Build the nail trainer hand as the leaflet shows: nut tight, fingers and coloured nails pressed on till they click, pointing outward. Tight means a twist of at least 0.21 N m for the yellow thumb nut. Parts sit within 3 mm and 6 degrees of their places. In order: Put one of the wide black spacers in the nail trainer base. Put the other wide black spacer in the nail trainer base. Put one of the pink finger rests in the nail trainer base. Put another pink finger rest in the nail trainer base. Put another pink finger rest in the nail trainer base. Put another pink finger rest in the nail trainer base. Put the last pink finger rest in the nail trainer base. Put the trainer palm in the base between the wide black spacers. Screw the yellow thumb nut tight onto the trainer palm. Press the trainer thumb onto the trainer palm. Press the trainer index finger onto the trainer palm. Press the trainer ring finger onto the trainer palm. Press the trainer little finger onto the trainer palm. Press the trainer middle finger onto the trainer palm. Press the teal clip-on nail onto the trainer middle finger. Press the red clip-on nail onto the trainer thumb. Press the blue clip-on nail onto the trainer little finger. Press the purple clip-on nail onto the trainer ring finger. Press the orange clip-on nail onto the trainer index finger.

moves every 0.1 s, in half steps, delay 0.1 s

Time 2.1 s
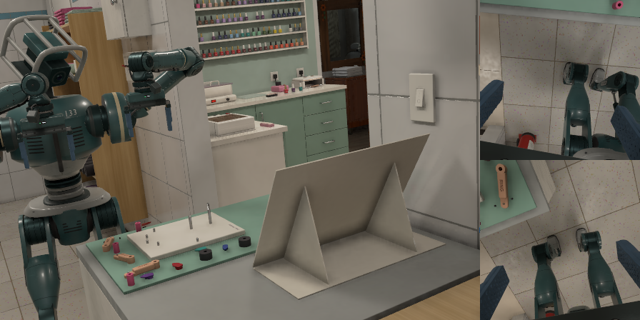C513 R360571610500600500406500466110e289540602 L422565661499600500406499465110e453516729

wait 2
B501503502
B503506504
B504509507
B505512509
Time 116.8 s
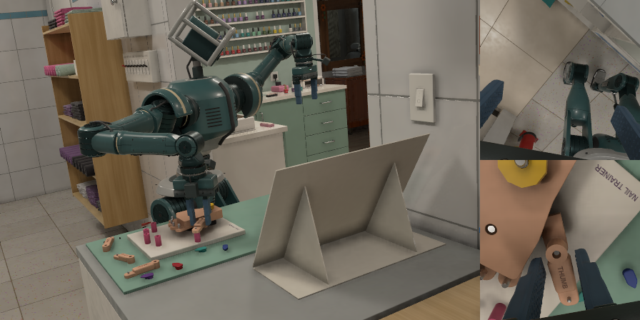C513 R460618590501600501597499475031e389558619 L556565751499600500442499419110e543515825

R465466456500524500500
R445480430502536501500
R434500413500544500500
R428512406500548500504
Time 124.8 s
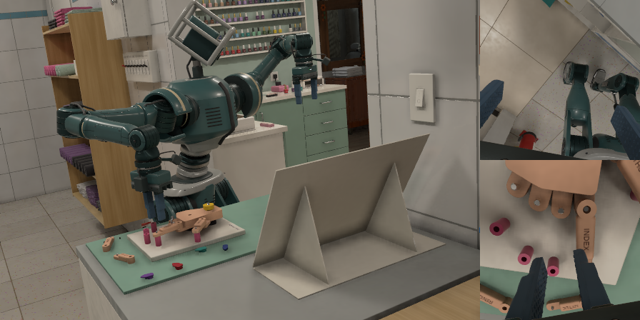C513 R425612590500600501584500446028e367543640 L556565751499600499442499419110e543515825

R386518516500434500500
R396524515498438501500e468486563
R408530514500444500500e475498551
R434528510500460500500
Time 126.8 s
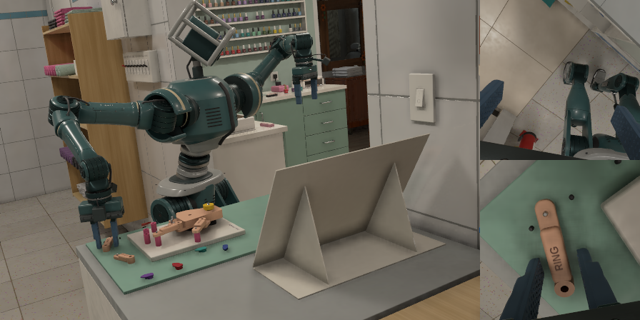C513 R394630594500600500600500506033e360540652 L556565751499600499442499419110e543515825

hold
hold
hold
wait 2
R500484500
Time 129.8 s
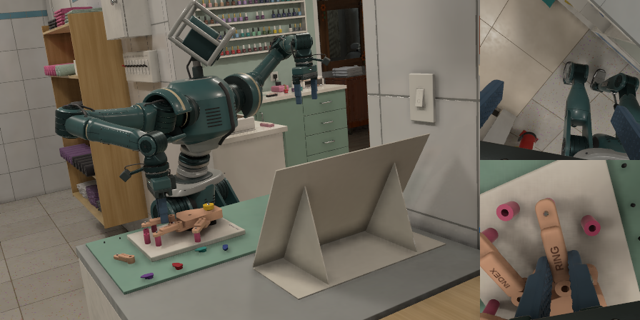C513 R433618600500600501466499594017e369546636 L556565751499600499442499419110e543515825

hold
R500500500
R500506500
R500514500
R500518500
R500518500
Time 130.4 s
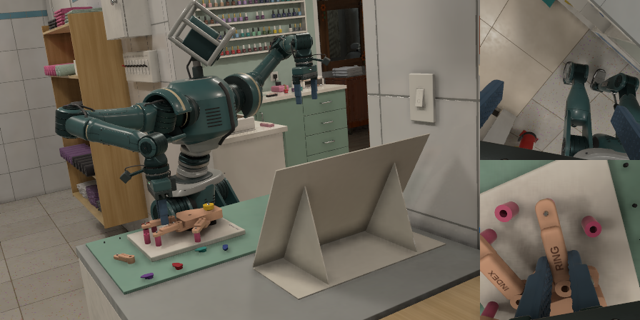C513 R433619600500600501466499594017e370546636 L556565751499600499442499419110e543515825

R500524500
R500530500
hold
hold
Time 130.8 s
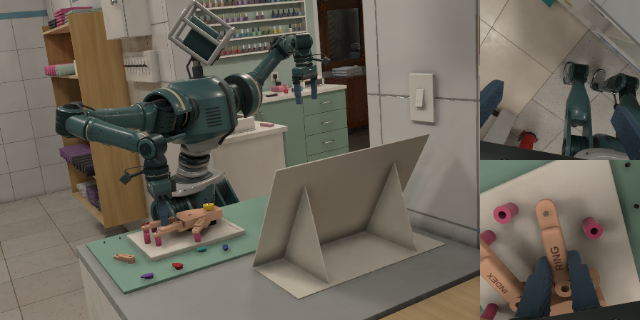C513 R433620600500600500466500594017e370546636 L556565751499600499441499419110e543515825

R500520500
R500512500
R500504500
R501496502
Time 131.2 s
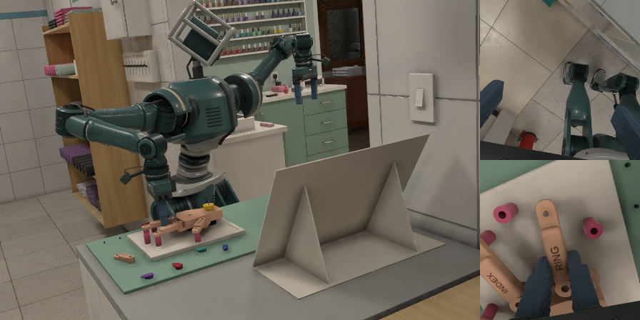C513 R433620600500600500466500594017e370546636 L556565751499600499442499419110e543516825

R501494502
hold
hold
R500494500501500502510
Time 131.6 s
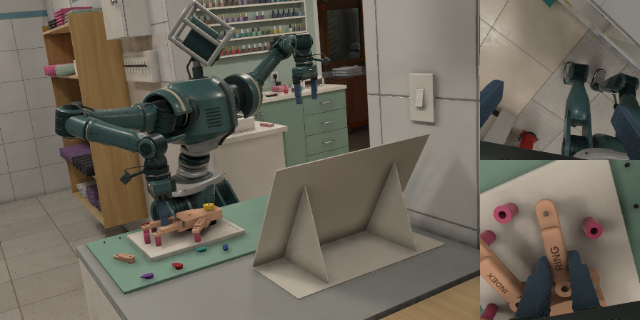C513 R433620600500600500466500594017e369546636 L556565751499600500442499419110e543515825

hold
hold
hold
R500498500
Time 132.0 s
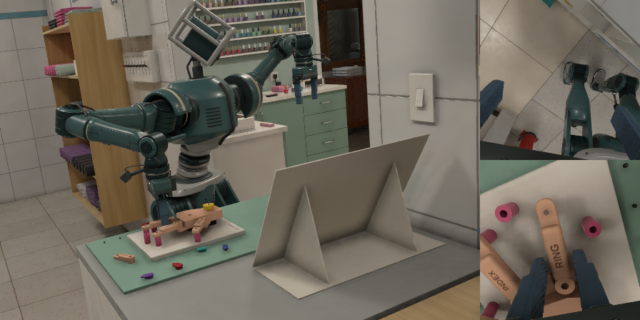C513 R433619600499600500466500594027e370546636 L556565751499600499442499419110e543515825

R500482500e495510504
R496466495502506499500e493506506
R475462470500530500500e491498511
R449468438500560500506
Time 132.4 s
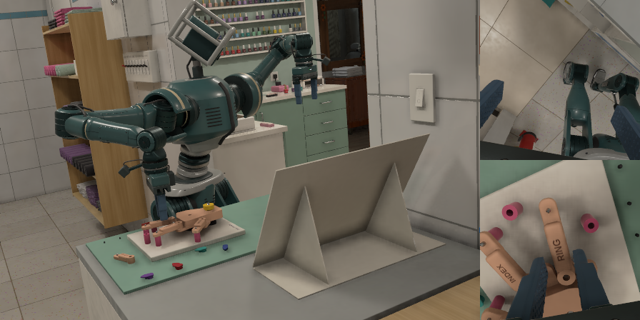C513 R431613597499600501476499597027e368547637 L556565751499600499442499419110e543515825

R434484415499582498500
R425504405500592500500
R425524405498590501500
R432538415498582501500
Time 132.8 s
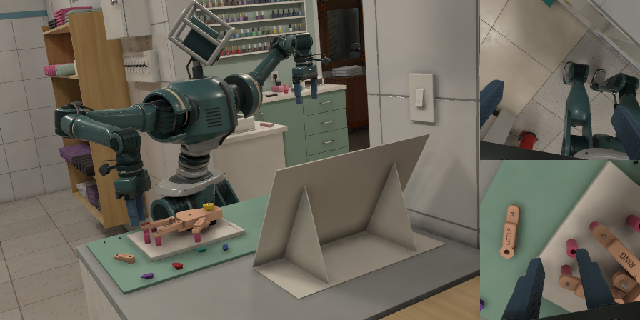C513 R416613577500600501539499592033e370546636 L556565751499600499442499419110e543515825

R455540442498556501500
R477536471498528501500
R493522490499510502500
hold
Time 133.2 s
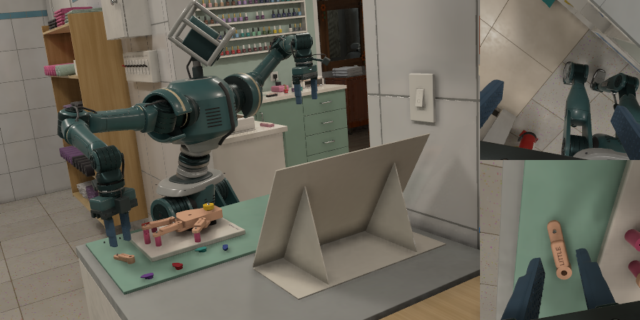C513 R409620569500600500563500578033e372548633 L556565751499600499442499419110e543515825

hold
R498500501
hold
hold
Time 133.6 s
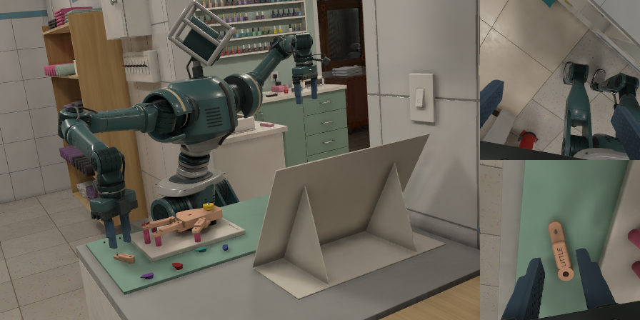C513 R409620569500600500563500578033e372548633 L556565751499600499442499419110e543515825

R500510500
R500522500
R500534500
R500538500499500498500
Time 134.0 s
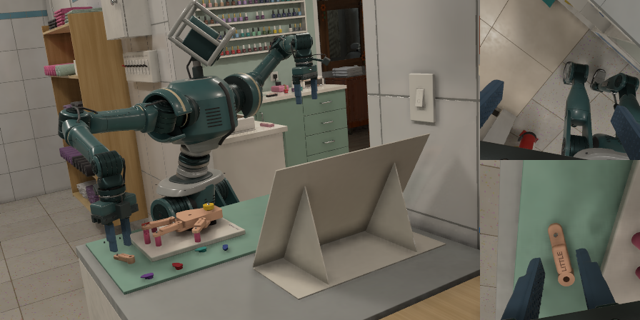C513 R409624569500600500563500578033e373548632 L556565751499600499442499419110e543515825

R500534500
R502524499
R502514501
hold
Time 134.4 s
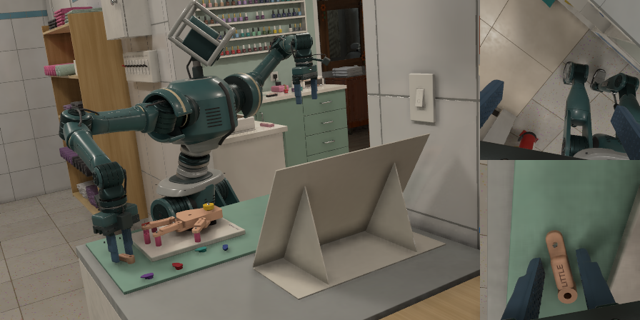C513 R409630569500600500563500578033e374549631 L556565751499600500442499419110e543515825

hold
R498500501500500500467
R500500500
hold
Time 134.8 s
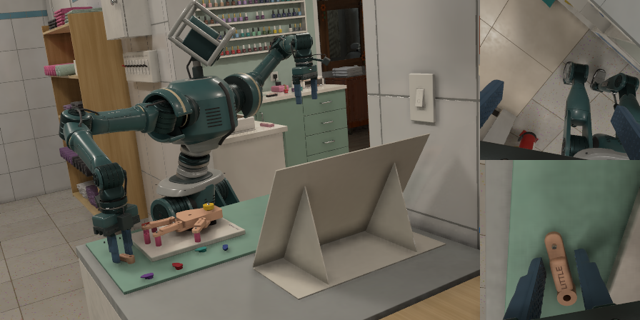C513 R409630569500600500563500578022e374549631 L556565751499600499442499419110e543515825

hold
hold
hold
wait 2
R500482500e493504506
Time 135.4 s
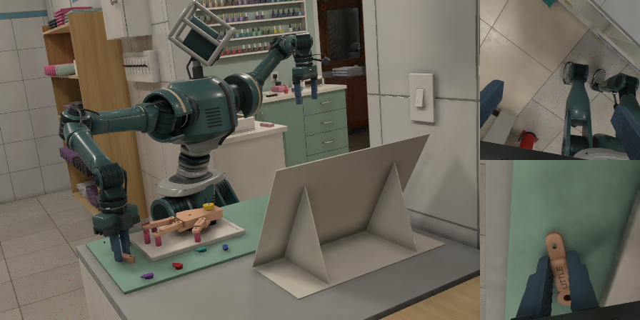C513 R409630569500600500563500578016e374549631 L556565751499600499442499419110e543515825

R500462500
R501440504
R506426513500494500500
R523432545500472500500
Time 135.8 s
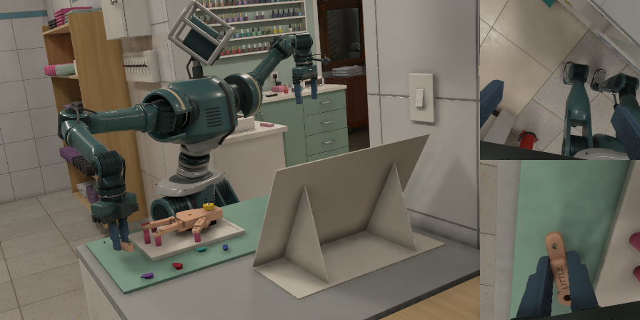C513 R410618570500600500562500579016e371548634 L556565751499600500442499419110e543515825

R544448581501450502500
R556462603501440502500e473488537
R560470610502436499500e476494534
R560480608502436499500e484494525
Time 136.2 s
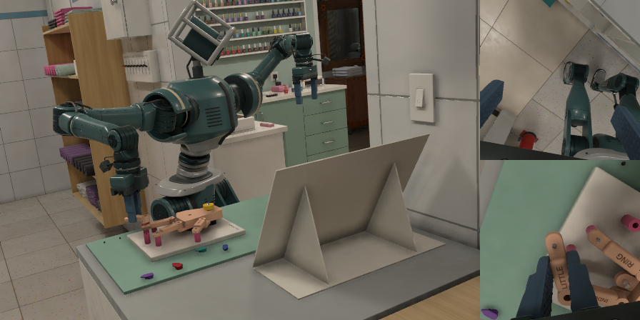C513 R421608591500600499524501597016e365545642 L556565751499600500442499419110e543515825

R555490599502442499500e492496515
R541502572502458499500e497502505
R525512543502474499500
R512514520502488499500
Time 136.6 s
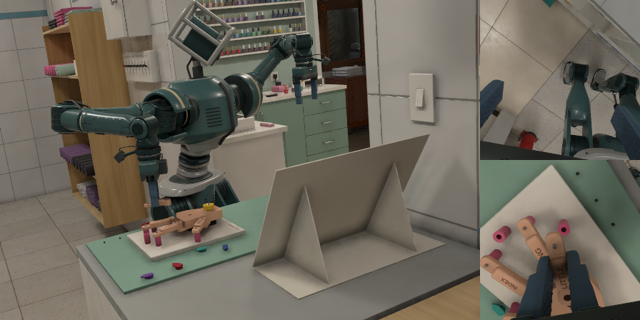C513 R429607606500600499494501600016e364544644 L556565751499600500442499419110e543515825

R504506507
hold
hold
R500514500
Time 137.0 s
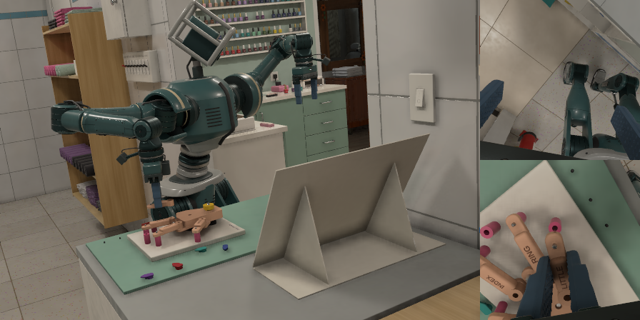C513 R430609608500600500490500600016e364544644 L556565751499600499442499419110e543515825

R499528498502500499500
R499534498
R500534500
R500528500
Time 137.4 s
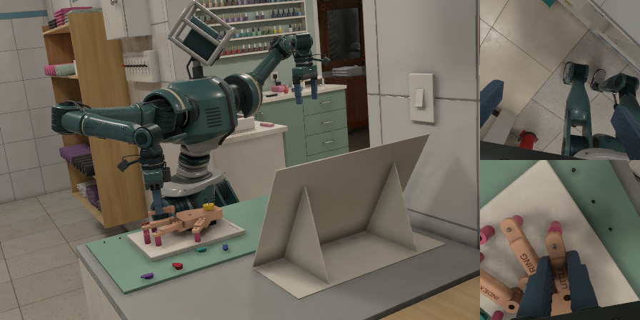C513 R430615608500600501490499600016e365544642 L556565751499600499442499419110e543515825

R500518500
R500508500
hold
R500500500
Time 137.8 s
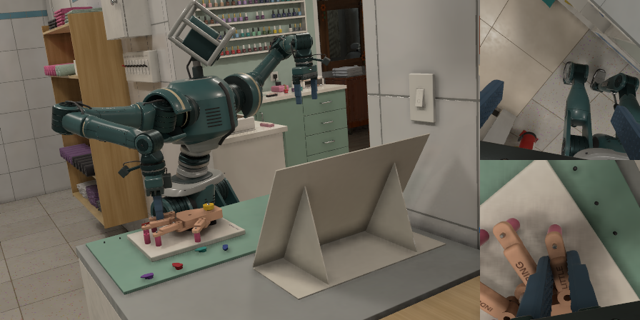C513 R430618608500600501490499600016e365544642 L556565751499600499442499419110e543515825

hold
R500502500
R500508500
R500514500
R500518500
R500520500
